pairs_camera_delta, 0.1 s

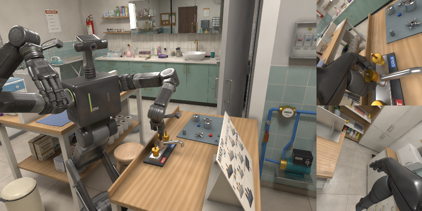R -357 -26 742, 4 93 38, 72 23 -65, 96, tips 15 -12 123, 21 106 124, 4 106 125, -13 107 122, -28 104 102. L 14 167 1173, 3 91 42, 1 42 -91, 27, tips 16 -27 124, 25 -68 125, 7 -69 125, -10 -43 56, -22 -42 51. Base. Camera 703, -4 -93 -37

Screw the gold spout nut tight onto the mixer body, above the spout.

R: position x=+0 y=+0 z=+0 rotation rx=-0.1 ry=+0.0 rz=+0.0 | L: position x=+0 y=+0 z=+0 rotation rx=+0.1 ry=+0.2 rz=-0.4 grip=-3 thumb thumb_x=+0 thumb_y=+0 thumb_z=+0 index index_x=+0 index_y=+0 index_z=+0 middle middle_x=+0 middle_y=+0 middle_z=+0 ring ring_x=+0 ring_y=+0 ring_z=+0 little little_x=+1 little_y=+1 little_z=+1 | base forward=+0 left=+0 turn_left=+0.0
